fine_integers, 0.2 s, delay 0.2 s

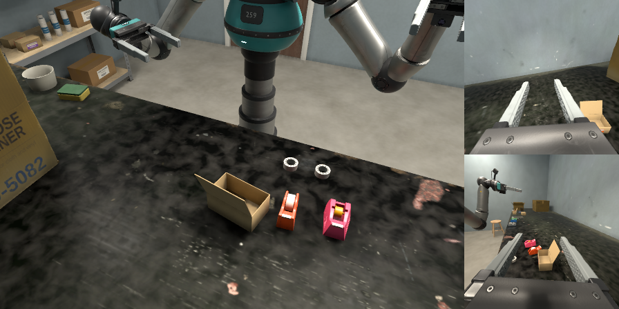R 366 -103 329, 28 96 -7, 96 -28 -5, 80. L 350 418 443, 99 -10 -13, -11 -99 -4, 53. Camera 919 347 623, -67 -33 -66, -43 90 -1
36646,-10309,32876,-14927,-10610,-13405,8000,35008,41803,44337,23250,-1641,20395,5316

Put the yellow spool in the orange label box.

36644,-10311,32884,-14925,-10611,-13409,8000,34934,39774,36640,25501,-7200,18178,3016
